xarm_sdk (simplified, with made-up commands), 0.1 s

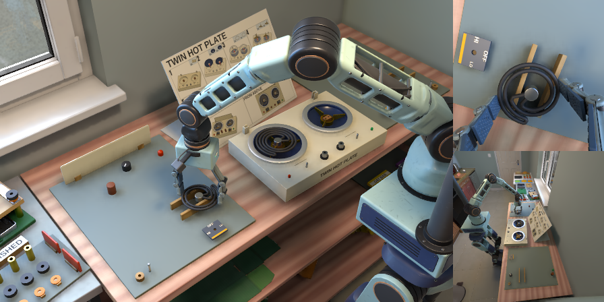R 462 344 45, 0 0 -100, 83 56 0, 100. Base. Camera -357 913 1085, 58 -47 -67, -64 -77 -1
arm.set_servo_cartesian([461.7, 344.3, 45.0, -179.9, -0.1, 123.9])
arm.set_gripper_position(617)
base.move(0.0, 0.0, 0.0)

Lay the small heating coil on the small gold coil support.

arm.set_servo_cartesian([461.7, 344.3, 48.0, -179.9, -0.1, 123.9])
arm.set_gripper_position(561)
